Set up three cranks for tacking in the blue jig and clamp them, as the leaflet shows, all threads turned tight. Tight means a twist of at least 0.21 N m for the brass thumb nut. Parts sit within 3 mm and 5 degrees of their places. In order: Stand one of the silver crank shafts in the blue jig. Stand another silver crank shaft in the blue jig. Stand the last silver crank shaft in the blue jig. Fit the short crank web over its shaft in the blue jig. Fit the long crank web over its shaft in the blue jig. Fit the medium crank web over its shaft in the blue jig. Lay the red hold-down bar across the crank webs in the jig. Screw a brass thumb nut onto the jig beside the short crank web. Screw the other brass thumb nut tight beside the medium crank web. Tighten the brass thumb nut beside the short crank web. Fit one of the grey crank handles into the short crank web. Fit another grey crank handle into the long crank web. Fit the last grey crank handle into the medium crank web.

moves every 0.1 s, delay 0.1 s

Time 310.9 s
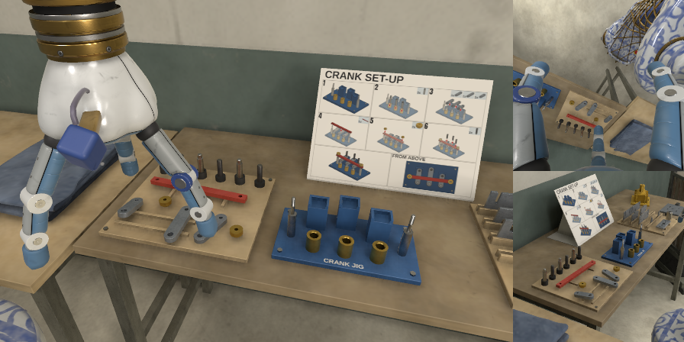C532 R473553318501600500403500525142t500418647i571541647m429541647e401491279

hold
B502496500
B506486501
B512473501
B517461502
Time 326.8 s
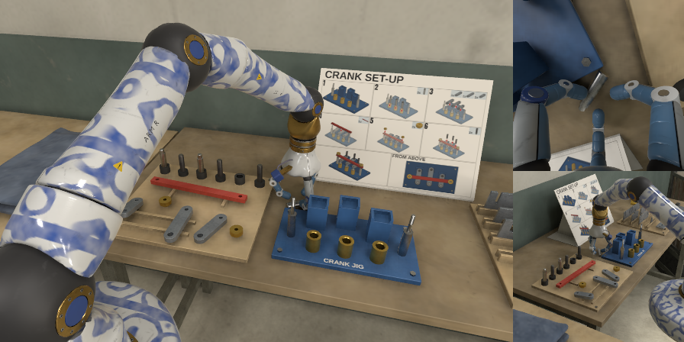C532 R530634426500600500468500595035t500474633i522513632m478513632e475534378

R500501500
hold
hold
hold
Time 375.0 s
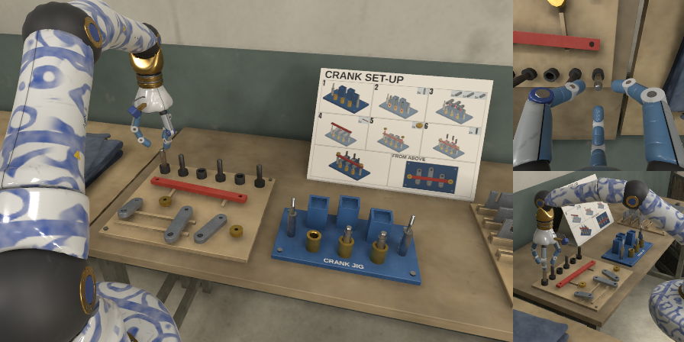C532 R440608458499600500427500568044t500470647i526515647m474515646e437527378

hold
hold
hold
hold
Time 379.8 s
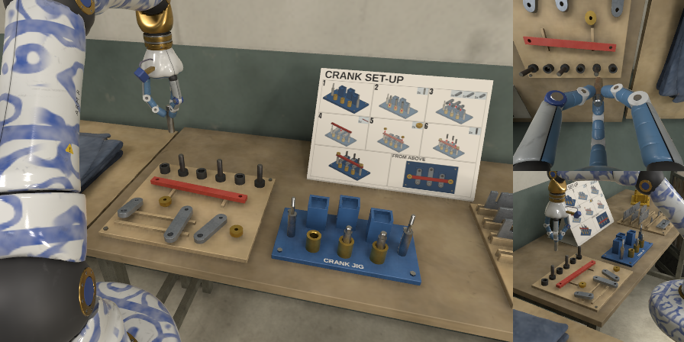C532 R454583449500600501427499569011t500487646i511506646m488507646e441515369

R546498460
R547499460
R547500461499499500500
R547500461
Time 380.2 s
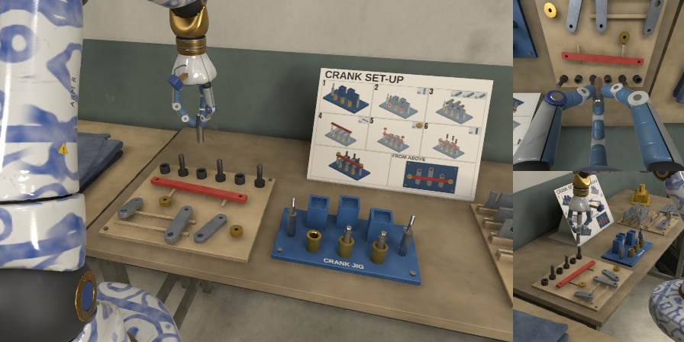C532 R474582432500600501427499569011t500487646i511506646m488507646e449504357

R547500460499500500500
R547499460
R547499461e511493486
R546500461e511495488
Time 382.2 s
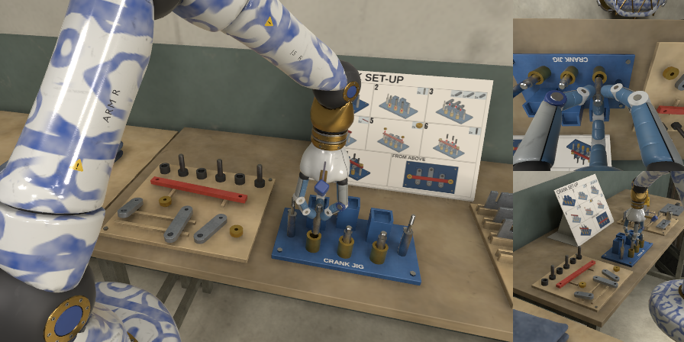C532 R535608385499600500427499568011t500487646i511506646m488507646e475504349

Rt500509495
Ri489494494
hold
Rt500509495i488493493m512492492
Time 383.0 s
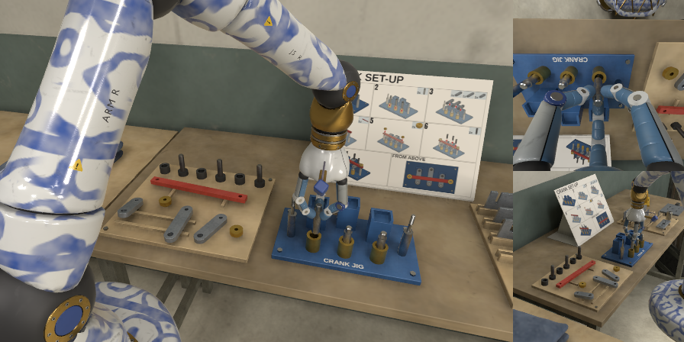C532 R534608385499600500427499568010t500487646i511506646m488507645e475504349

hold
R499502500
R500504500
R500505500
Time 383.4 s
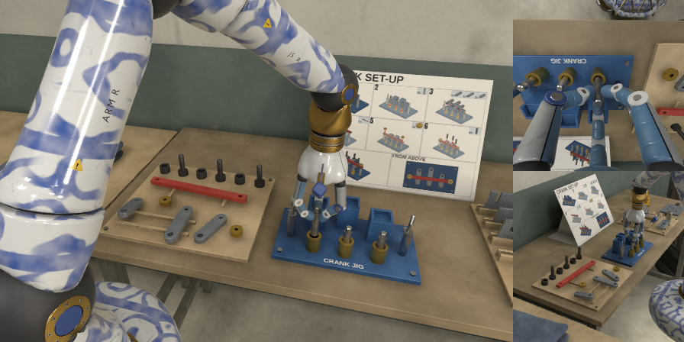C532 R534609385499600500427499568010t500487646i511506646m488507645e474504349

R500505500
R500505500
R500505500
R500505500
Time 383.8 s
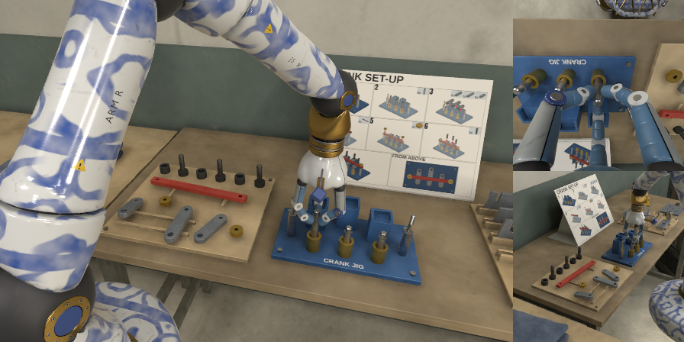C532 R534612385499600500427499568010t500487646i511506646m488507645e475505349

R499505500e499502505
R499504500
R500504500
R500505500
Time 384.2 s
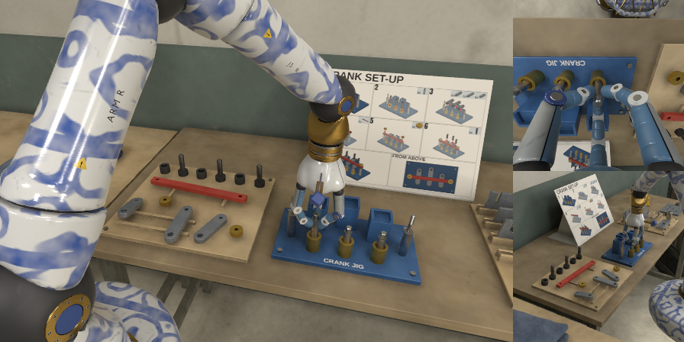C532 R534614385499600500427499568010t500487645i511506646m488507645e475505351

R500505500
R500505500
R500505500
R500505500
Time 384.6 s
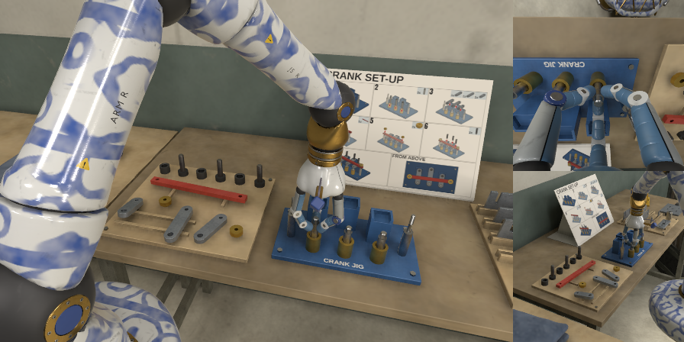C532 R534616385499600500427499568010t500487645i511506646m488507645e476506352

R500505500
R500505500
R500504500
R499503500
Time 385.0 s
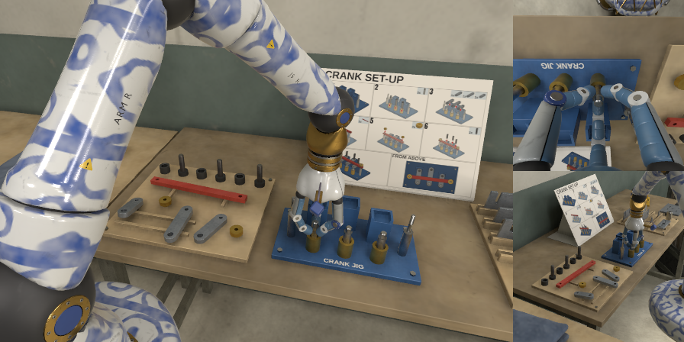C532 R534619385499600500427499568010t500487645i511506646m488507645e477507353

hold
R500499500
hold
hold
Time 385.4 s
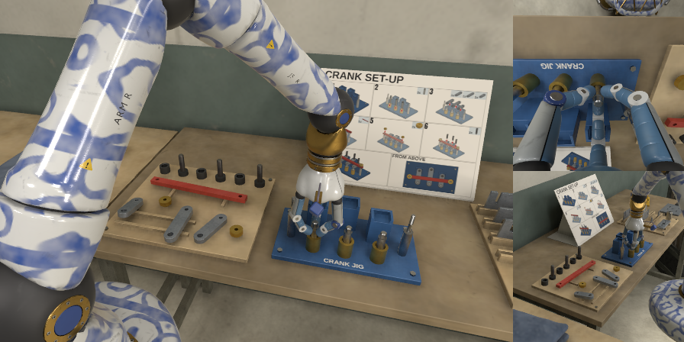C532 R534619385499600500427499568010t500487645i511506646m488507645e477507353

hold
hold
Ri486493492m514491491
hold
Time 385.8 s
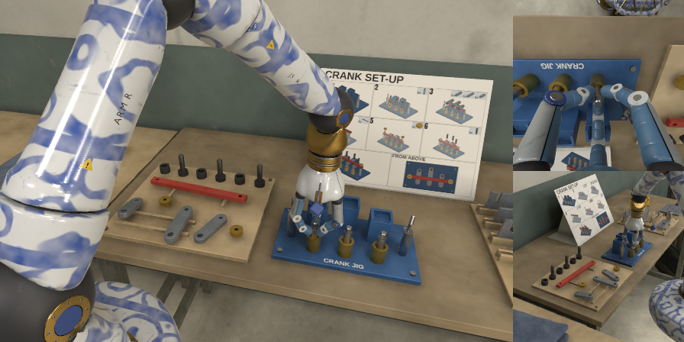C532 R534619385499600500427499568010t500487645i511506646m488507645e477507353

R500500500t500506497i492496496m508495495
Rt500501500i499499500m501500500
Rt500499500i501500500m500501500
Rt500499500i501501500m499501500
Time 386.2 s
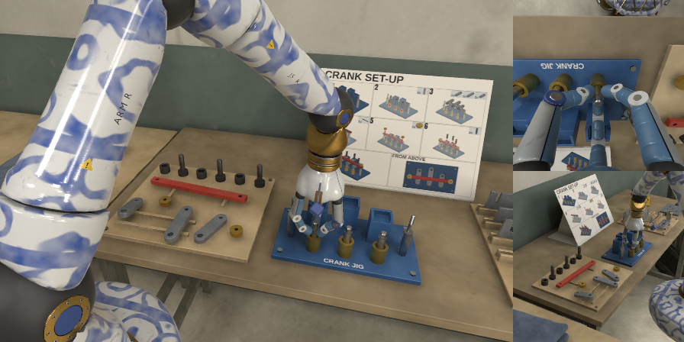C532 R534619385499600500427499568012t500486646i512507646m487507646e477507353

Rt500498499i502501499m499501499
Rt500498500i502501500m498501500
Rt500494500i506503500m495503500
Rt500495501m496503501
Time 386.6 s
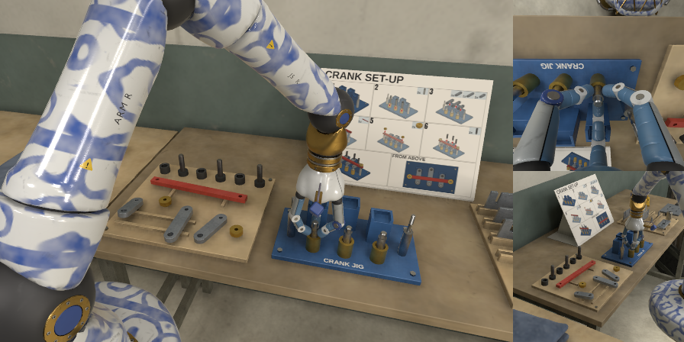C532 R534619385499600500427499568017t500483646i514508646m485508646e477507353

Rm497502501
Ri502502501
Rt500499500
R500499500t500498500i502501500m499501500
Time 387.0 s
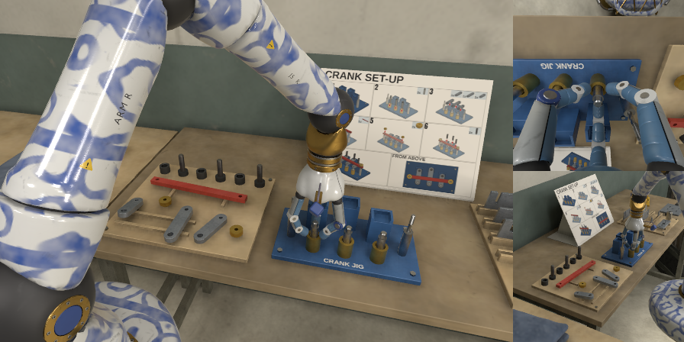C532 R534619385499600500427499568027t500479646i519511646m481511646e477507353

R500492500
R500483500
R500478500m499500500
R500477500
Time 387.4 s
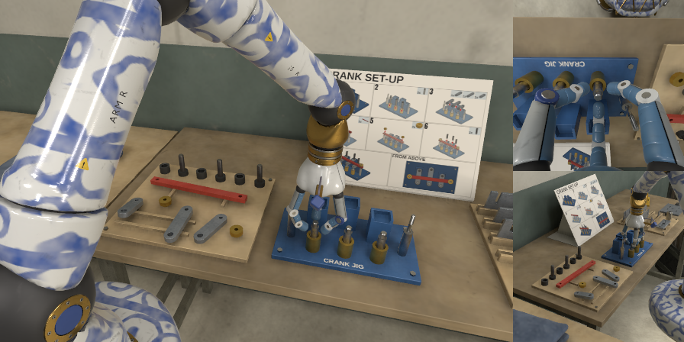C532 R534614385499600500427499568029t500477646i520511646m481511646e476506351

R496475501
R490473503499501500500
R474475508499510500500
R458479513498521500500
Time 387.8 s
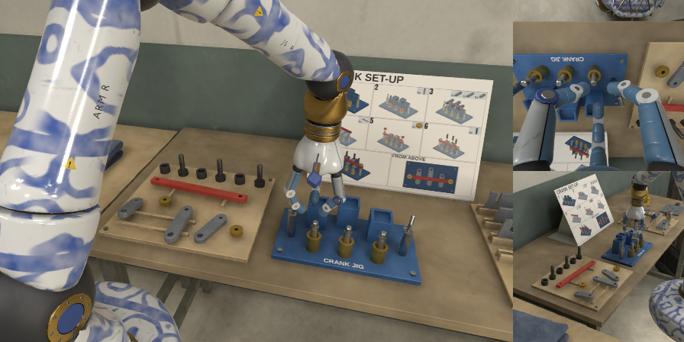C532 R530603386500600500429500570030t500477646i520511646m480511647e472502347

R447487516498531501500
R444494517497537500500
R446498517497540500500
R449500515497541500500e475497501
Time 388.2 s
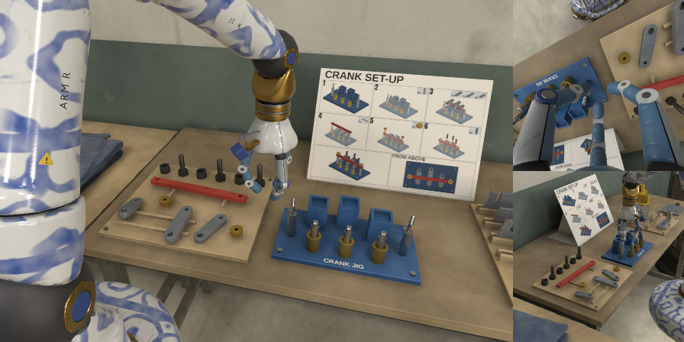C532 R508598392500600497469503595030t500477646i520511646m480511647e459497343

R453500514497542500500
R454500514496542499500
R455500514496542498500
R456500514497542498500
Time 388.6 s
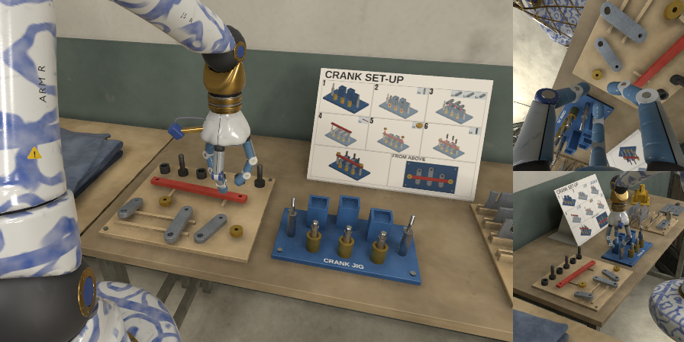C532 R487598397498600493529507595030t500477646i520511646m480511647e449496342

R457500513497542498500
R456499513497542497500
R455499514496541497500
R453500515496541497500e474507507
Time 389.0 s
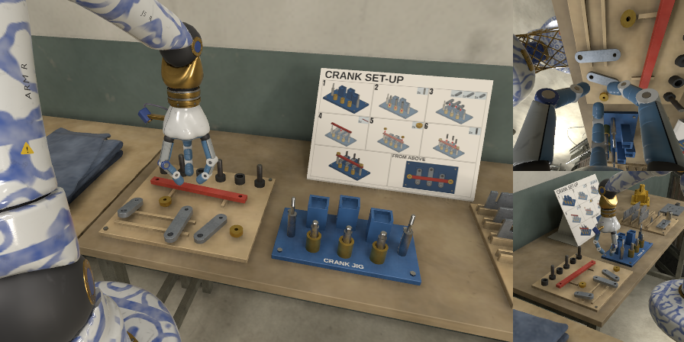C532 R467598403498599490580508560030t500477646i520511646m480511647e441496343

R451503515496541496500e471510509
R448507516497541496500e469512510
R452519515497538496500e469516515
R458532513497533496500
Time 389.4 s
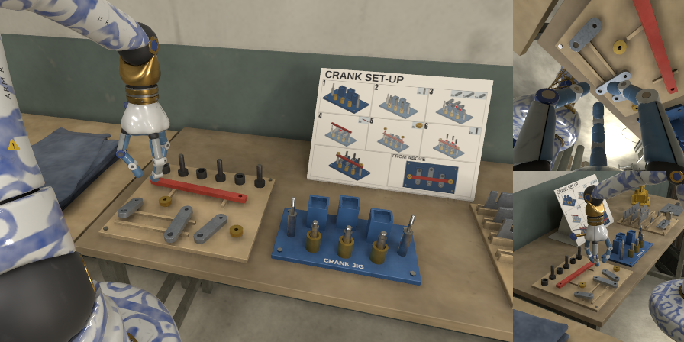C532 R446600408497599487600504504030t500477646i520511646m480511647e428500346

R471540509498522497500
R484541505500511499500
R494533502
R498522501
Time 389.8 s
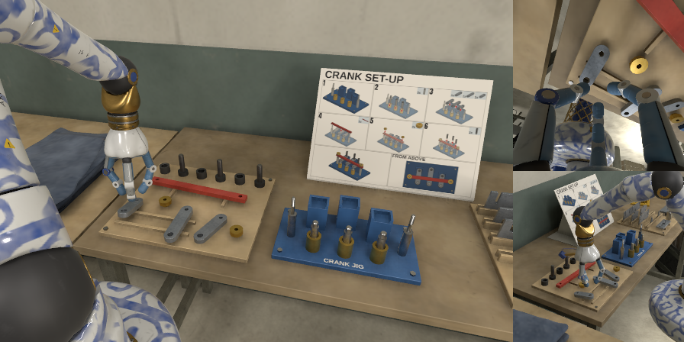C532 R434617411496599485597500477030t500477646i520511646m480511647e417509355

R499511500
R501503499500500500500
hold
hold
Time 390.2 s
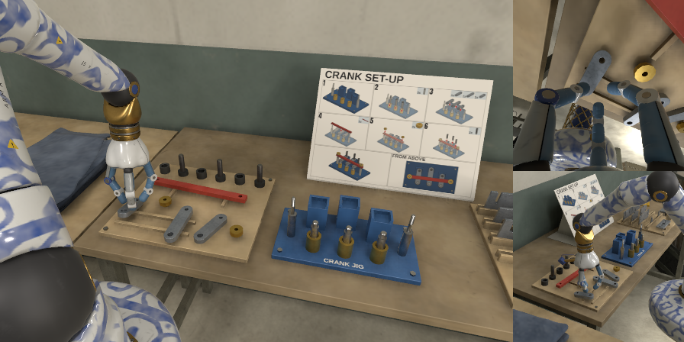C532 R434621411496599485597500476030t500477646i520511646m480511647e417512357

hold
Rt500493500i496498500m504498500
R500500500i496498501
Rt500492500m504498500
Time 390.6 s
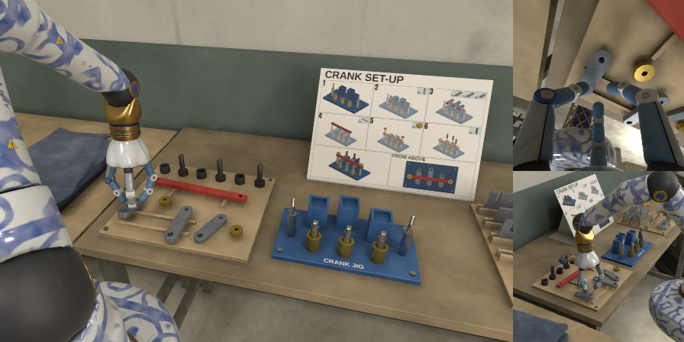C532 R434621411496599485597500477030t500473646i519510646m482510647e417512357

Rt500491500i497499500
Rt500491500
Rt500491500
Rt500493500
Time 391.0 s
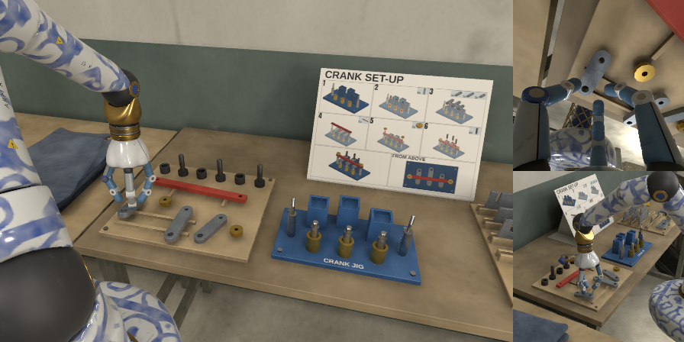C532 R434621411496599485597500477033t500462646i516509647m484509647e417512357

hold
hold
hold
hold
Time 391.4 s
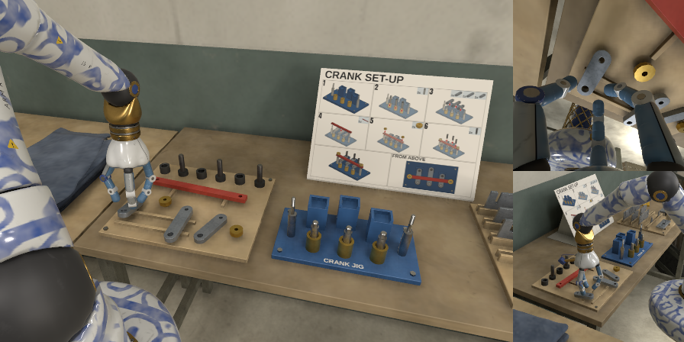C532 R434621411496599485597500477036t500457646i515509647m484509647e417512357

hold
hold
hold
R500506502
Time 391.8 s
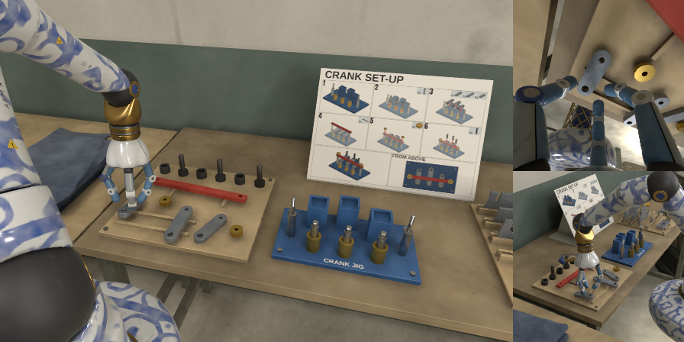C532 R434621411496599485597500477036t500457646i515509647m484509647e417512357

R500513503
R499514502
R499510501
R500505500
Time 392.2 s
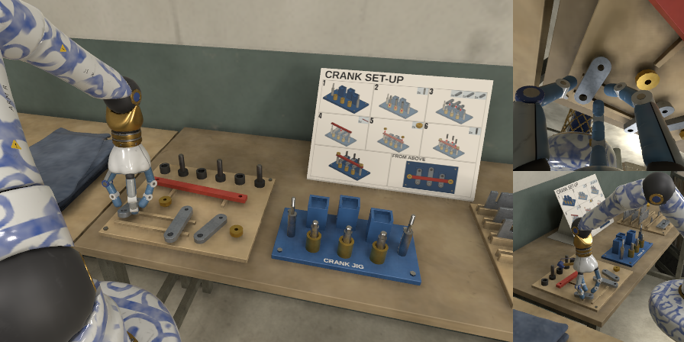C532 R434626412496599485597500477036t500457646i515509647m484509647e416514360

hold
hold
R500500500
hold
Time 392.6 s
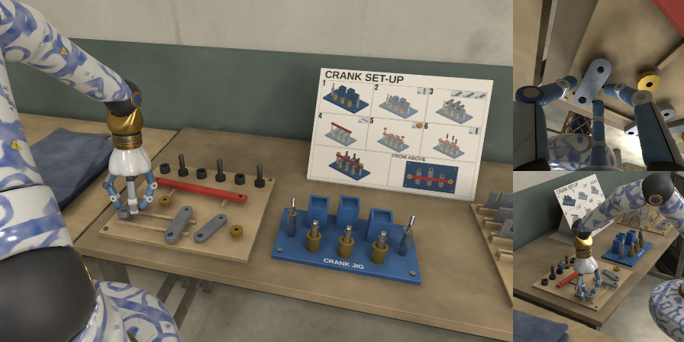C532 R434627412496599485597500477036t500457646i515509647m484509647e416515360

hold
hold
Rt500509501i496497501m504498501
hold
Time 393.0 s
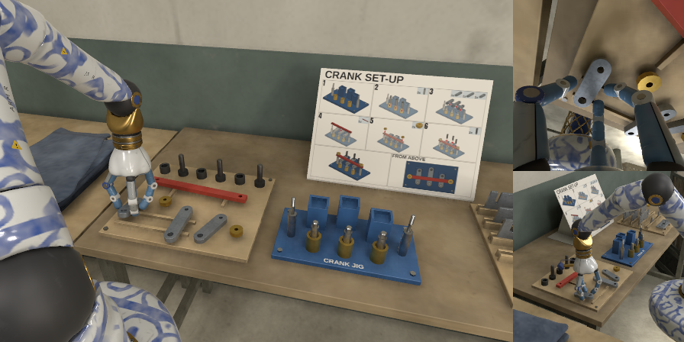C532 R434627412496599485597500477036t500457647i515509647m485509647e416515360

Rt500509500i496497500m504498500
Rt500510499i495497499m505497500
Rt500511499i495497499
Rt500511498i495497499m503496500
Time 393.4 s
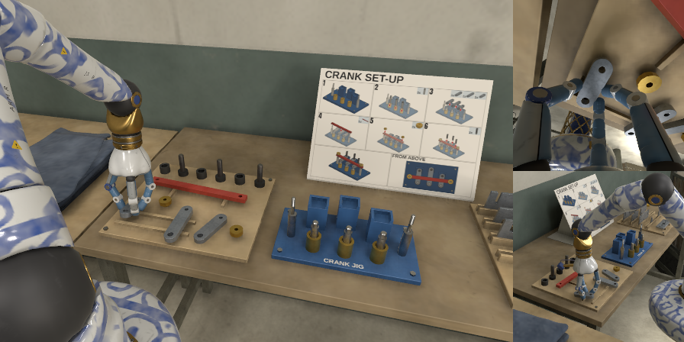C532 R434627412496599485597500477024t500467648i511507648m489508648e416515360

Rt500513497i495496499m504494499
Rt500515496i495493498m505492498
Rt500516494i495491496
Rt500516494i495488495m505492496
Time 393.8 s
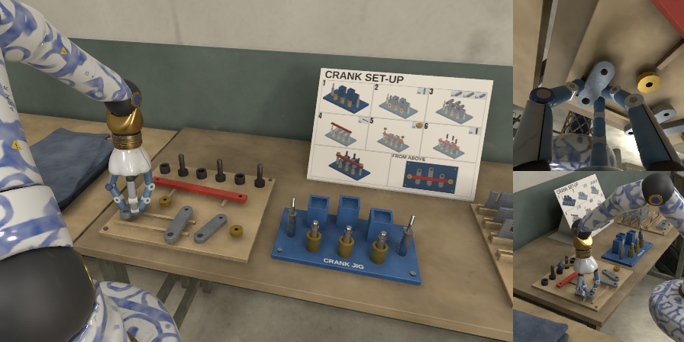C532 R434627412496599485597500477022t500469648i509508649m489508650e416515360

hold
hold
hold
hold
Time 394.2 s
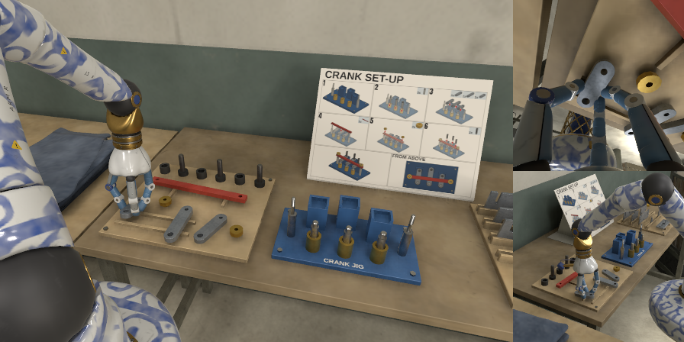C532 R434627412496599485597500477021t500469648i509507648m489508649e416515360

hold
R500501500
hold
Rt500506498
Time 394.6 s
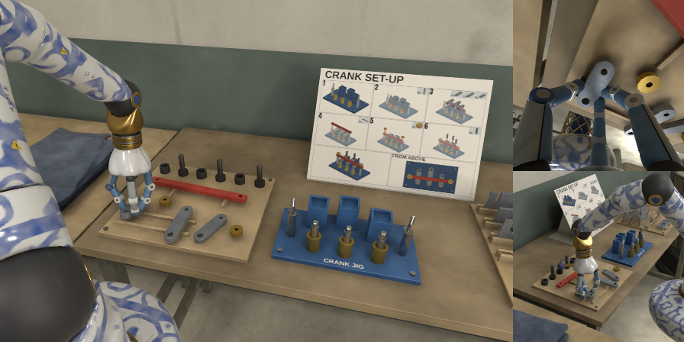C532 R434627412496599485597500477021t500469648i508507648m489508649e416515360

Rt500510497
Rt500515496i497491497
Rt500516495
Rt500517494i497492497
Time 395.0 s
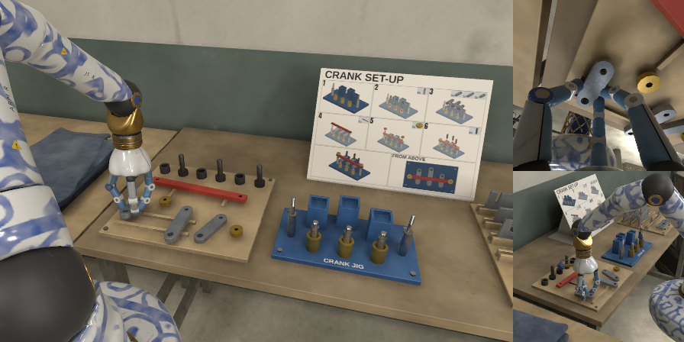C532 R434627412496599485597500477021t500468648i508506648m490507649e416515360

hold
hold
hold
hold
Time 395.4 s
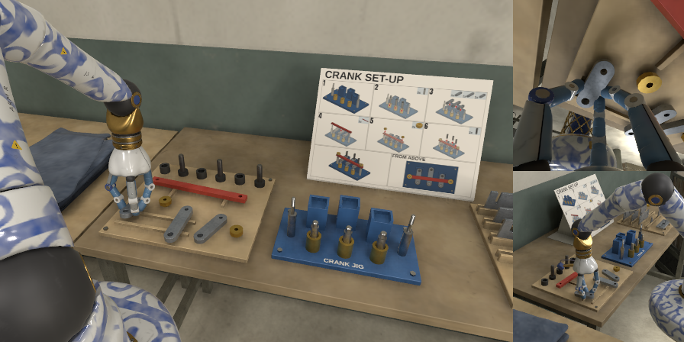C532 R434627412496599485597500477021t500468648i508507648m490507649e416515360

hold
hold
hold
hold
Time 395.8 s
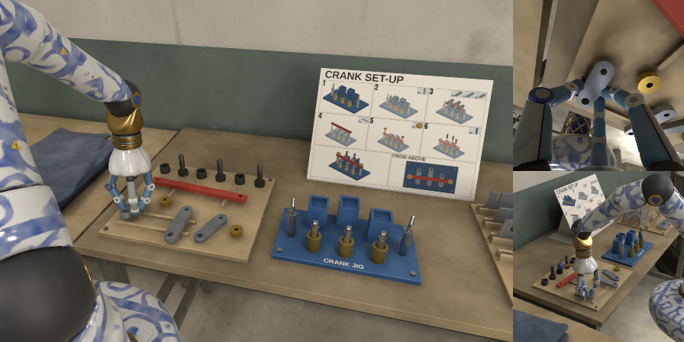C532 R434627412496599485597500477021t500468648i509507648m490507649e416515360

R501491500
R501482499
R501474500
R502469499
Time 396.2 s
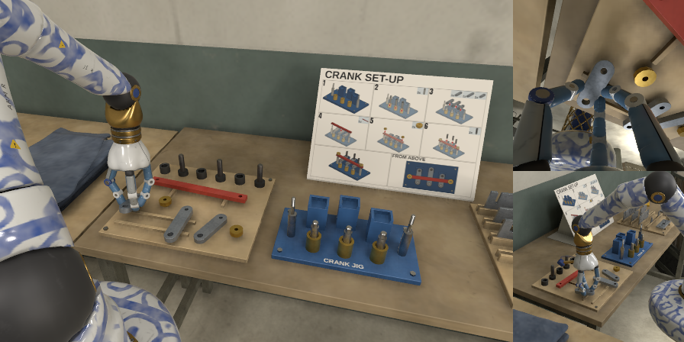C532 R434622412496599485597500476021t500469647i509507648m490508649e417513359

R511461498
R522456495
R535462491501500500500
R546474488e518487489
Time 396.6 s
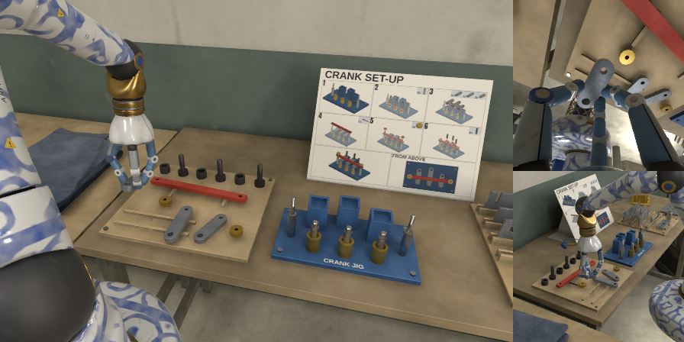C532 R441605411496599486597500477021t500469647i509507648m490508649e421506352

R553486486501500499500
R555495486
R556499485501500499500
R556500486502500499500
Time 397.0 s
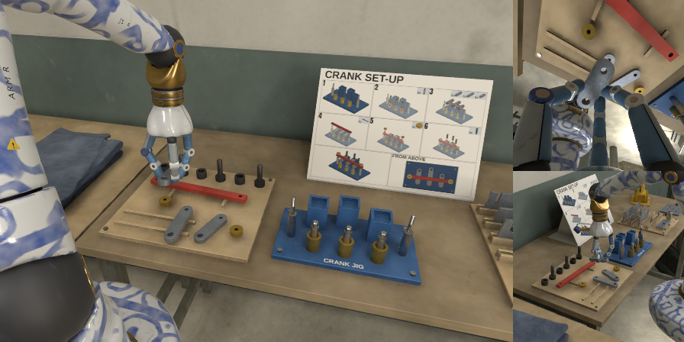C532 R464600406497599488597500477021t500469647i509507648m490508649e430501349

R555500486502500499500
R556499485502500499500
R556499485502500499500
R556500485502500499500
